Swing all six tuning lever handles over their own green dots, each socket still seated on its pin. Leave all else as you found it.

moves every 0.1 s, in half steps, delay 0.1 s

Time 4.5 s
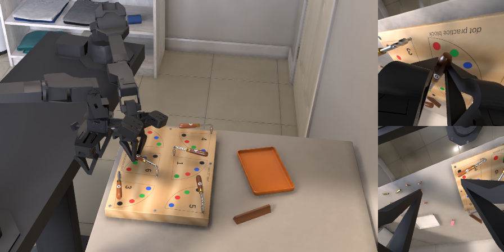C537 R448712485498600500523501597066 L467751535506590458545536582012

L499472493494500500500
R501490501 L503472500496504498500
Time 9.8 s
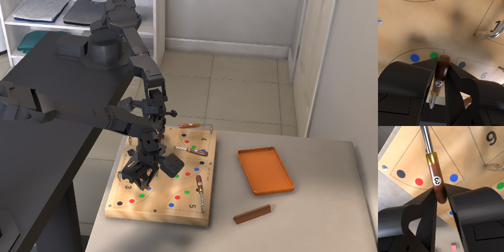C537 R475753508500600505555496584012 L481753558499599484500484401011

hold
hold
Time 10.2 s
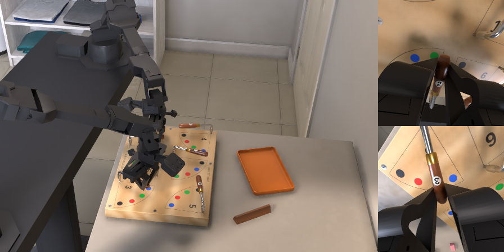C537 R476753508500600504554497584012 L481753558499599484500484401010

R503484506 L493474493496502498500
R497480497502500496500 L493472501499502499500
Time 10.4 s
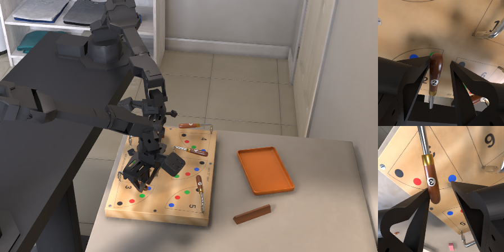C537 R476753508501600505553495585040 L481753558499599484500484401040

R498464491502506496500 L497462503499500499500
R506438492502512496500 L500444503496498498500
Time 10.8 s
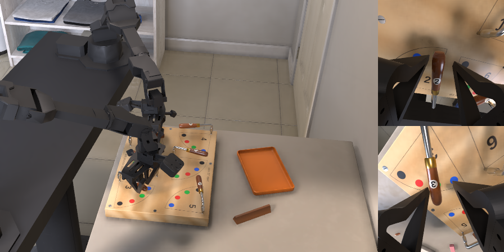C537 R474752508498600504555497583040 L480754559498599487500487401041

R599388498505560490500 L549376523487488495500
R636406500505574490500 L579384541489486494500
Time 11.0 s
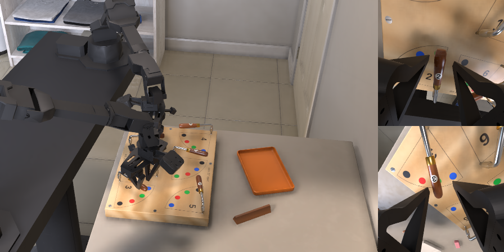C537 R477745508499600505564497576040 L481749560499599486501486401041

R658450501509584489500 L607414560493484495500
R664482501512586484500 L619448564494484497500
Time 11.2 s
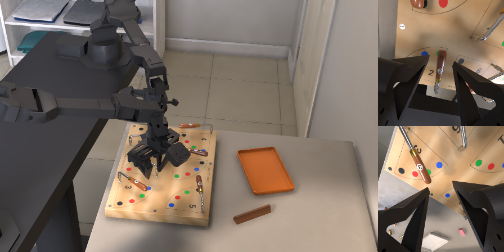C537 R488739508502600506579495561040 L485743563499599485504485401041

R649512502515580478500 L601488554497486497500
R626534504517568477500 L572516534499490499500
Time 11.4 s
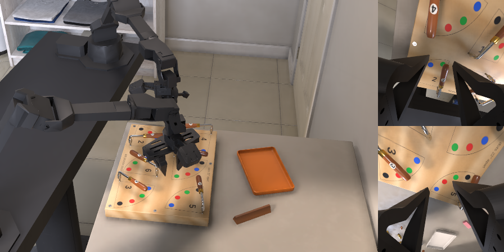C537 R500739508506600507592491539040 L495742569500599486509486401041

R588544504513550482500 L538534514499494499500
R557542502509534489500 L513544502500498500500
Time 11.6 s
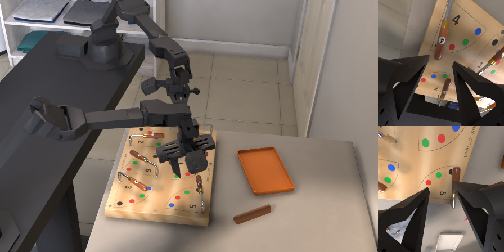C537 R509744509513599509597486521040 L501744572501599486512486402041

R535524500507522493500 L504532499
R524506500 L504514499
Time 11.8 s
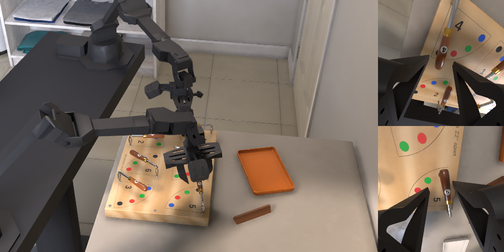C537 R512749509514599509598485513040 L501749572500599487513487402041

R520490498503508494500
L503492497497500500500
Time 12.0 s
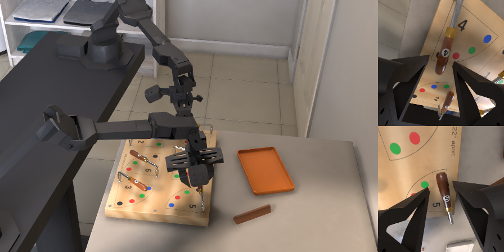C537 R512752510514598510598485510040 L501751572500599487513487402041

R516478496
hold
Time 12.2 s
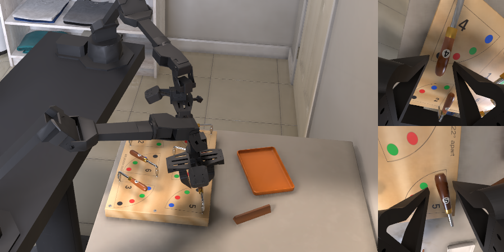C537 R513752510514599510598485509040 L501751572500599487513487402041

R513476496502502493484 L506486497499500499484
R517476498502502490500 L507484496497500497500
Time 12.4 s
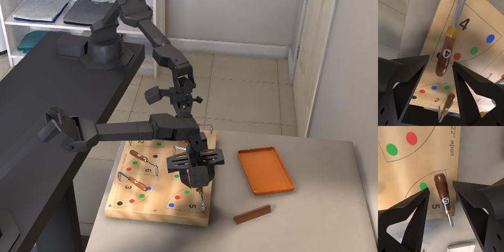C537 R513752510514599510598485509040 L501751573500599487513487402039

R521474499503502489469 L507482493496500498483
L510478491494500497500
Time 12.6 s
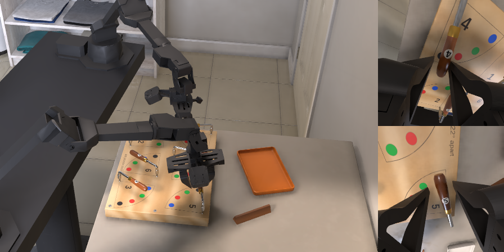C537 R513752510515598510598484509040 L501752573499599488513488402013

R516474499 L510476488494498497495
R509474498500498494500 L512474484492492497500
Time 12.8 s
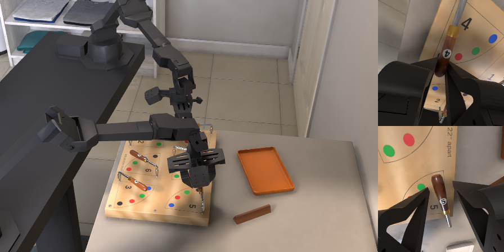C537 R514752510516598510598483509039 L501752573499599488513488402012

R503472497499492496500 L515472475489482497500
R496472496496482498495 L518472464485466495504
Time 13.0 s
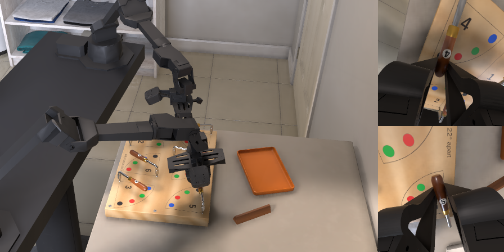C537 R514752510516598510598483509012 L501752572499599488515488402012

R487470495494474500500 L525470453479452495500
R483468494494466503500 L533470445473440495500
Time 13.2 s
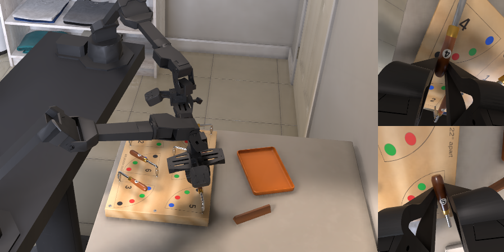C537 R513752510514598510598484514012 L501752570500599486524486404012

R478468491493460504500 L542466437466432496500
R472466488491456505500 L549464435462428497500
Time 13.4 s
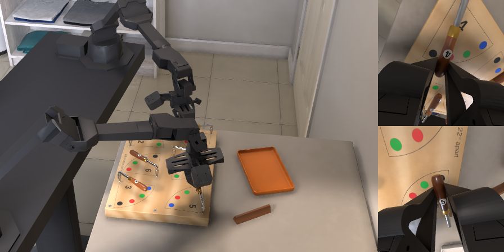C537 R511752510512599509596486523012 L502752567503598481539482410012

R471464486491456502500 L555464439459428497500
R474464483493458501500 L559462443460434498500
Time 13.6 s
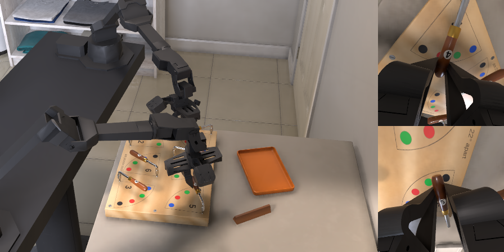C537 R509752509508599508593489535012 L505752563507597475556475421012

R477462483494462500500 L560462447463440498500
R481462485496468498504 L554462456469452499500
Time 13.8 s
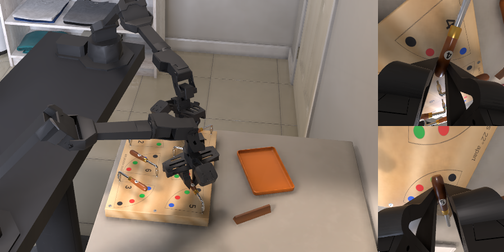C537 R507752508506600507589492545012 L508751559511594468570470435012

R485462487497476497500 L547462465473464497500
R491460490499484496500 L536464475479476498500
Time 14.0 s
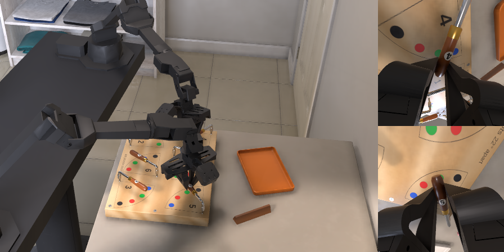C537 R505752507504600506585493553012 L510751556514592465578467446012

R495460494499490496500 L529464481483484496500
R497460494 L525464485
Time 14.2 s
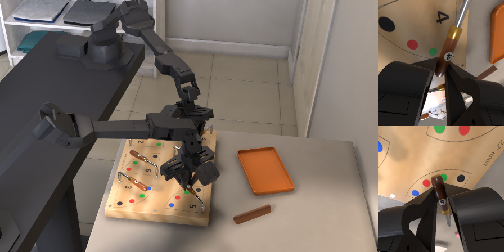C537 R504752507504600506582494556012 L512751555516592463581466451012

hold
hold
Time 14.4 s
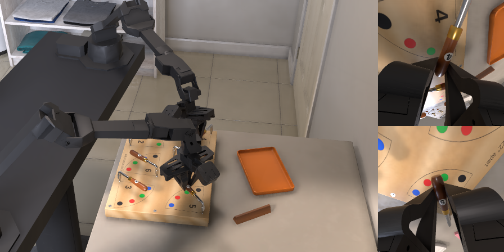C537 R504752507503600506582494557012 L512751555516591463581466453012

R503460497500498494528 L517464489490496495529
R506462497 L514466492492496497500
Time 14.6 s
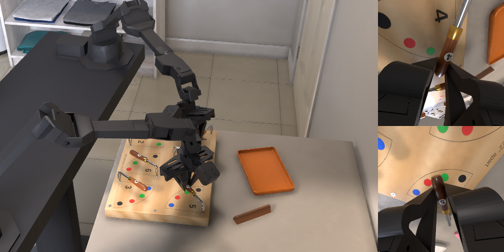C537 R504752507503600506582494557012 L512751555516591463582466453011

R510462499502498493500 L510466496493496498500
R517458506 L503468503497498500500
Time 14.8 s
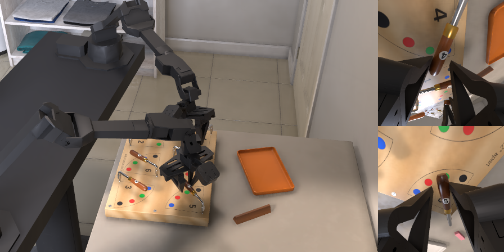C537 R504752506502600505582495557040 L512751555517591462582466454040

R518442508503496489500 L498458507499500501500
R518424513505494487500 L493442510500500500500
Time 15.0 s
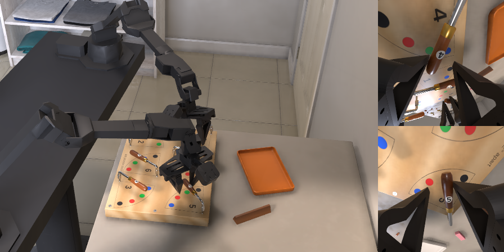C537 R504752506503600505582495558040 L512751555516591463582467453041

R517404525506484483500 L487416515499504499500
R522382548508476476500 L479386519500506497500
